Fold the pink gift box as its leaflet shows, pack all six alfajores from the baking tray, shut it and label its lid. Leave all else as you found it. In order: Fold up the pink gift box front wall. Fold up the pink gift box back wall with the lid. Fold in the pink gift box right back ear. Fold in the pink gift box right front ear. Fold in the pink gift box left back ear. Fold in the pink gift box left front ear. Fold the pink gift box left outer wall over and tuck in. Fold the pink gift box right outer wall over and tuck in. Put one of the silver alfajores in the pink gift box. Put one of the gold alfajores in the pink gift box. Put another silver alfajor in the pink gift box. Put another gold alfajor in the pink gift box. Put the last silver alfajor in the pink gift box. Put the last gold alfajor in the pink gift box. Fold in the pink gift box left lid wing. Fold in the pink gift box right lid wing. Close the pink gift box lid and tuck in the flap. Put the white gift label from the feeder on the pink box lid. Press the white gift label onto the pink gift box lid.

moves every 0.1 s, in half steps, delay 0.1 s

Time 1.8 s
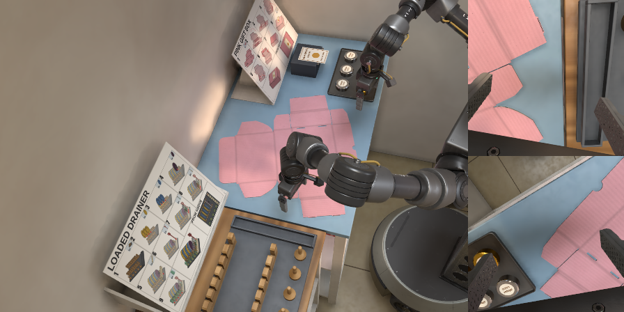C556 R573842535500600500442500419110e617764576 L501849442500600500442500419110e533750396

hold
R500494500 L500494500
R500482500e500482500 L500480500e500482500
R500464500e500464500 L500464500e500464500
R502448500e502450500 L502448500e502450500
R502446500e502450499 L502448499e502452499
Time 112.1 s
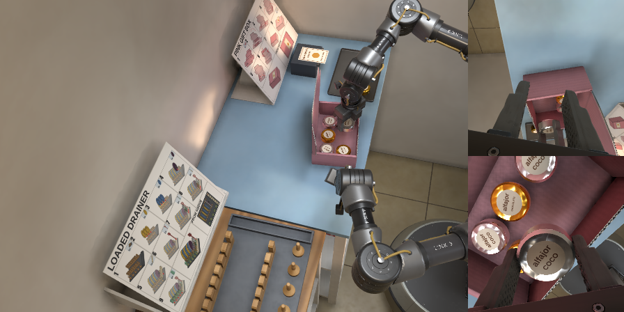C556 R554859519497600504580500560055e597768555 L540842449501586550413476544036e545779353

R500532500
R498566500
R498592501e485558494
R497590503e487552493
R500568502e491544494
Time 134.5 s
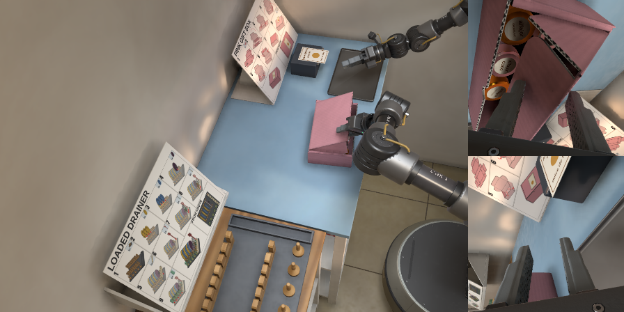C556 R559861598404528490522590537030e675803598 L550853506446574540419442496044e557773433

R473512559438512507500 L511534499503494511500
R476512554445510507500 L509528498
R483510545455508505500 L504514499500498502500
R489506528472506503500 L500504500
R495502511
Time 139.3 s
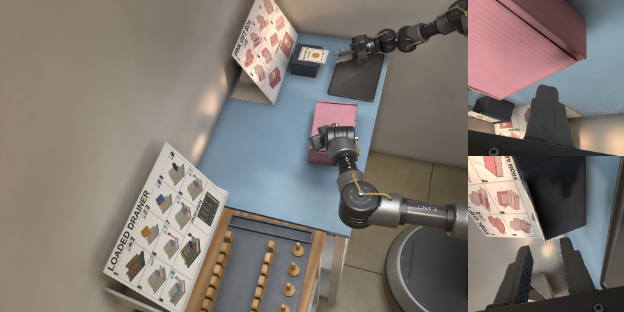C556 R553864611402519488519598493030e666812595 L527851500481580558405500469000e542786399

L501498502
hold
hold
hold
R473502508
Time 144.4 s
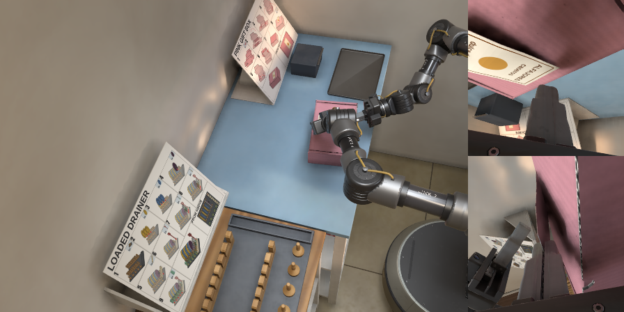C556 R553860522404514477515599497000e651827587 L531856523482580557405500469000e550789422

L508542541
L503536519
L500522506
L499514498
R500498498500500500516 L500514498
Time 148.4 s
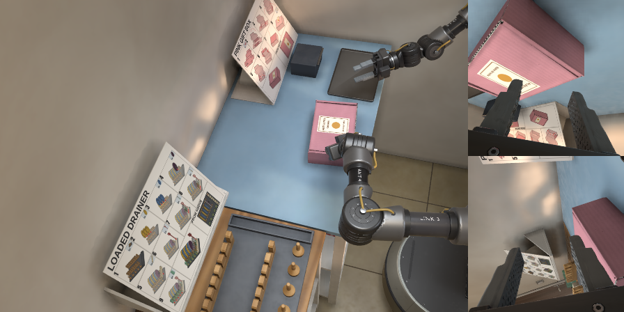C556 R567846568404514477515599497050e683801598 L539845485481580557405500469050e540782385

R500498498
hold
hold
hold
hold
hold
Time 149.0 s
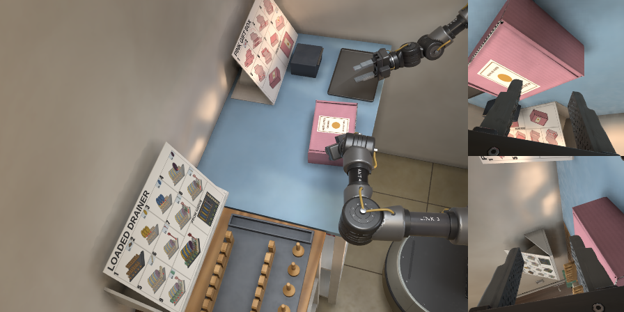C556 R567846567404514477515599497050e683801598 L539845485481580557405500469050e540782385

hold
hold
hold
hold
hold
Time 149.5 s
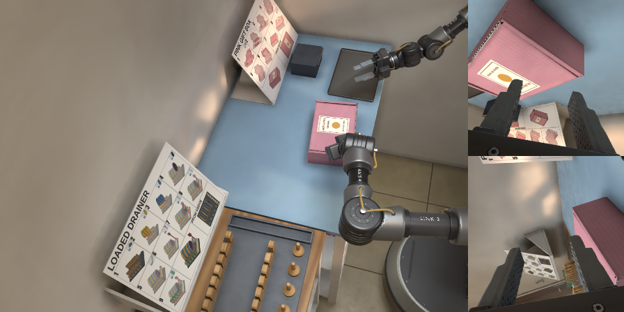C556 R567846567404514477515599497050e683801598 L539845485481580557405500469050e540782385

done
